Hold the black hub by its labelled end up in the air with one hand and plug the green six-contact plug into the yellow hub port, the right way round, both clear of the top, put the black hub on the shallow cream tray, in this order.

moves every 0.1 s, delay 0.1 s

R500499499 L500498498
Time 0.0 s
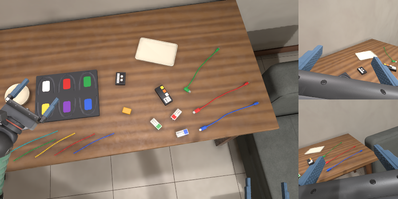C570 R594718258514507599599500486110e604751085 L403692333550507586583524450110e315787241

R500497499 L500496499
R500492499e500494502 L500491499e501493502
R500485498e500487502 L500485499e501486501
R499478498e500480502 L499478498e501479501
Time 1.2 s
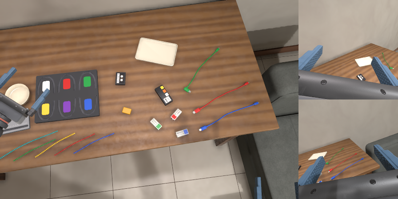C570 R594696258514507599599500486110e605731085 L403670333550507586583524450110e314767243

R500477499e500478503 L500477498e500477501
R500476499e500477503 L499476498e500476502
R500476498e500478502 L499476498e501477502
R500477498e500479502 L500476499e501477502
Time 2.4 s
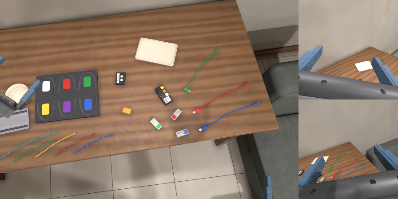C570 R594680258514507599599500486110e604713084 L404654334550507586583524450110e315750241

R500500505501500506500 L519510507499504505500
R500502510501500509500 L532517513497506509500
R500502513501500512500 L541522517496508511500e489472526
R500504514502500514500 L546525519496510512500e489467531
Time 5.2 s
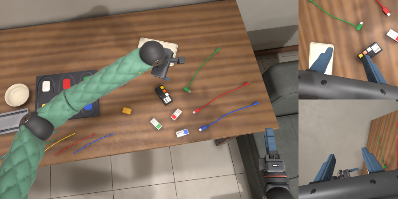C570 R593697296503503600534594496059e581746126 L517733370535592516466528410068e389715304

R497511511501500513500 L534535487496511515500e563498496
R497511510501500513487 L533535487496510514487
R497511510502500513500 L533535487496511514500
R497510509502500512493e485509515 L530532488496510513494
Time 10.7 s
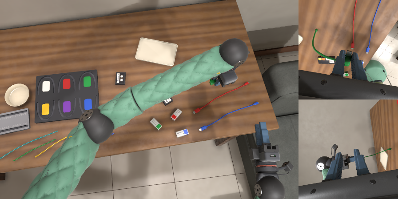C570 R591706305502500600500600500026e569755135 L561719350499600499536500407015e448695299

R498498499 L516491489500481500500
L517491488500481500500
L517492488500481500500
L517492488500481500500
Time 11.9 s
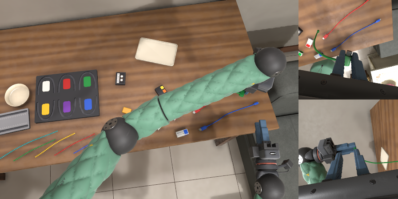C570 R592706307502500600500600500026e570754137 L582711337499600499592500461015e468687290

R498498523e500490525 L516492488500481500500e524482486
R497498523e500490525 L516493488500481500500e524481486
R498498518e501490520 L511493491500485500500
R498497513e502491516 L508494492500489500500
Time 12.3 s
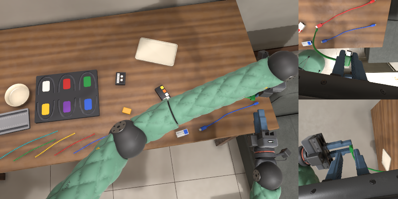C570 R592706317502500600500600500026e569751145 L591709332499600499600500491015e475683286

R498498507e502493511 L504496496500494500500
Re502495506 L500498498
R498498500
hold
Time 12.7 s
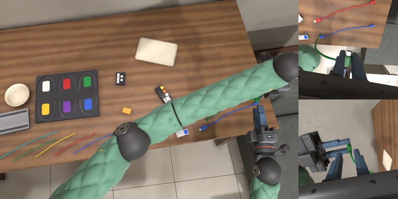C570 R592706320502500600500600500026e569750148 L593708331499600499600501498015e478681284

hold
hold
hold
R497498500
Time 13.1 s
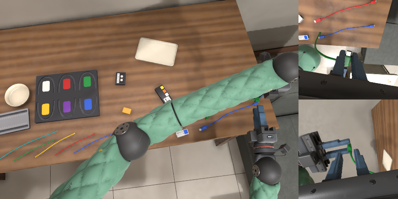C570 R592706320502500600500600500026e569750148 L592708331499600499600501498015e478682284

hold
hold
hold
hold
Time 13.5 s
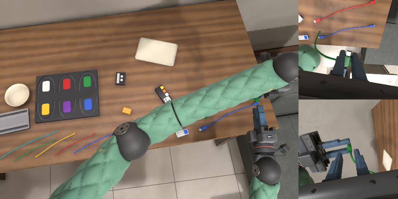C570 R592706320502500600500600500026e568750148 L592708331499600499600501498015e478682284

hold
hold
hold
R498499503
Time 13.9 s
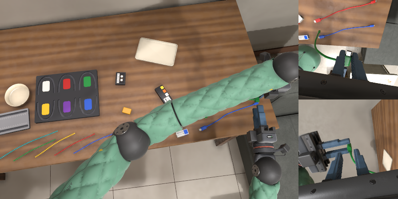C570 R592706320502500600500600500026e568750148 L592708331499600499600501498015e478682284

R499500507
R499500511
R499500513
R498499513
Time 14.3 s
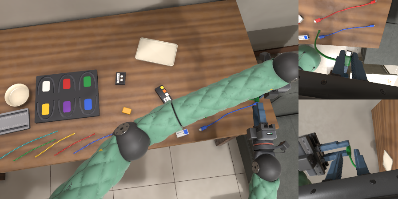C570 R592706323502500600500600500026e569749150 L592708331499600499600501498015e478682284

R499500511
R498498507
R498498505
hold
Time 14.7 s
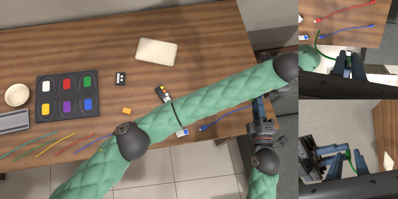C570 R592707327502500600500600500026e569747154 L592708331499600499600501498015e478682284

R498498501
hold
R498498500500500500474
hold
hold
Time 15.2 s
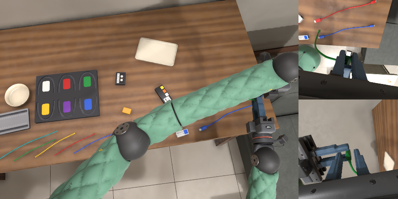C570 R592707328502500600500600500026e569746155 L592708331499600499600501498015e477682284

hold
hold
hold
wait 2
L498498499500499499519
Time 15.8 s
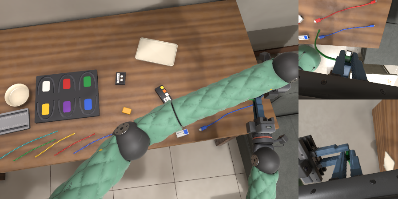C570 R592707328502500600500600500009e569746155 L592708331499600499600501498015e477682284

hold
L499498499500500500500
R498498499
hold
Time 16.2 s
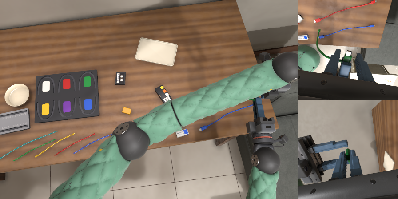C570 R592707328502500600500600500009e569746155 L593708331499600499600501498034e477682284

hold
hold
hold
L498498499
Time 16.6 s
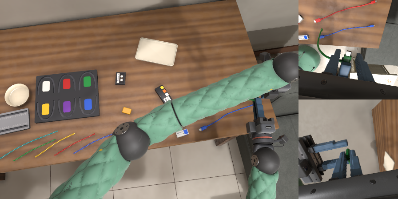C570 R592707328503500600500600500009e569747155 L592708331499600499600501498034e477682284

hold
L498495502
L498490506
L495485514501499500500
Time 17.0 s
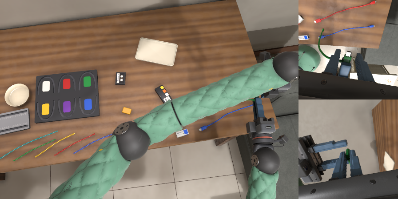C570 R592707328503500600500600500009e569747155 L592708331499600499600501498034e478681284

L488484521503497500500
L476491528507495502500
L462504531512493503500
R497498500 L453515532515491504500e466511523
